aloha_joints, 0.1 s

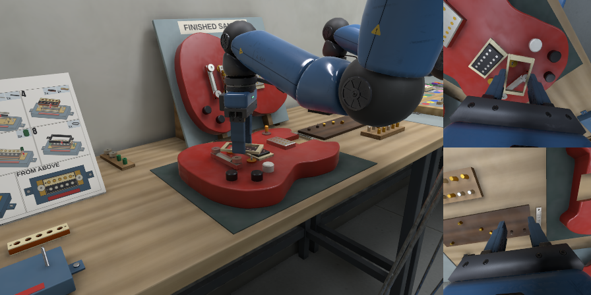R joints 13 6 102 0 -108 -3, 455 -303 101, 0 0 -100, 17 99 0, 45. L joints -15 6 101 0 -107 40, 457 119 98, 0 1 -100, -43 90 1, 47. Torso joints 805. Base. Camera 13 624 340, 67 -66 -35, -71 -70 -5
[-0.253, 0.107, 1.768, -0.006, -1.876, 0.701, 0.50, 0.229, 0.097, 1.788, 0.000, -1.886, -0.057, 0.48, 0.805, 0.000, 0.000, 0.000]

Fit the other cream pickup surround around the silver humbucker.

[-0.377, 0.155, 1.703, 0.002, -1.855, 0.661, 0.46, 0.229, 0.096, 1.788, 0.001, -1.886, -0.057, 0.48, 0.805, 0.000, 0.000, 0.000]
